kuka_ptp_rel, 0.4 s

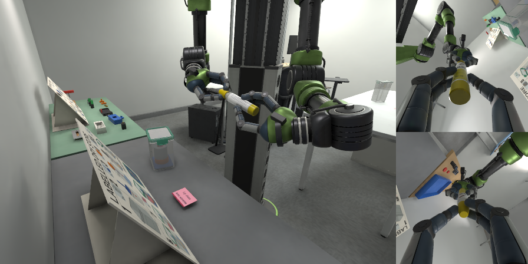R joints -27 -16 127 4 -53 -74, 447 72 327, 36 91 -22, -71 41 57, 9, tips 0 -13 144, 12 13 146, -12 14 145. L joints 20 12 78 -103 101 37, 478 146 309, -36 -91 22, 66 -42 -62, 16, tips 0 16 144, 12 -18 146, -12 -16 146. Torso joints 759. Base. Camera 989 316 457, -79 -48 -39, -51 86 -1

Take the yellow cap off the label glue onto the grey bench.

R: PTP_REL {A1 0.23, A2 -2.40, A3 -2.34, A4 -0.50, A5 19.05, A6 -16.83}
R: GRIP(0.0)
L: PTP_REL {A1 -0.10, A2 1.45, A3 -0.97, A4 -3.29, A5 3.09, A6 4.14}
L: GRIP(1.0)
